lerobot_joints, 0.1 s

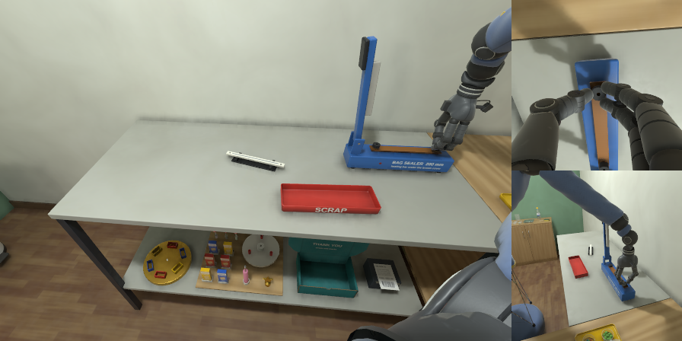R joints -17 132 -36 90 -32 39 -38, 501 -931 104, 0 0 -100, -79 61 0, 11, tips 0 -17 176, 15 16 177, -15 16 178. Torso joints 564. Camera 130 -45 588, 69 -32 -65, -42 -91 -1
{"j1.pos": -16.7, "j2.pos": 131.5, "j3.pos": -36.2, "j4.pos": 89.7, "j5.pos": -31.9, "j6.pos": 39.1, "j7.pos": -38.3, "grip.pos": 7, "thumb_x.pos": 0.0, "thumb_y.pos": -17.4, "thumb_z.pos": 176.5, "index_x.pos": 15.2, "index_y.pos": 16.4, "index_z.pos": 177.3, "middle_x.pos": -15.2, "middle_y.pos": 16.2, "middle_z.pos": 178.1, "t1.pos": 563.7}

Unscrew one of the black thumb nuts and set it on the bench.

{"j1.pos": -19.8, "j2.pos": 134.7, "j3.pos": -39.3, "j4.pos": 90.6, "j5.pos": -23.5, "j6.pos": 40.5, "j7.pos": -61.0, "grip.pos": 0, "thumb_x.pos": 0.0, "thumb_y.pos": -12.6, "thumb_z.pos": 174.5, "index_x.pos": 15.2, "index_y.pos": 15.4, "index_z.pos": 177.0, "middle_x.pos": -15.2, "middle_y.pos": 13.1, "middle_z.pos": 177.2, "t1.pos": 563.6}
